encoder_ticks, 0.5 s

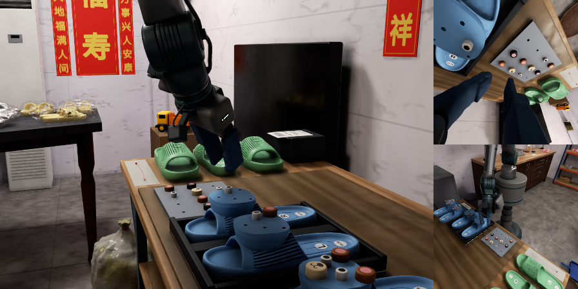R joints -47 41 118 -48 -18 48, 405 478 129, 20 55 -81, -78 60 21, 28. Torso joints 264. Camera 489 -287 322, -11 97 -22, 99 11 0
1519,2519,3386,1506,1841,2593,28,264

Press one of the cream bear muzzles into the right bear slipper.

1422,2613,3275,1418,1839,2637,28,264
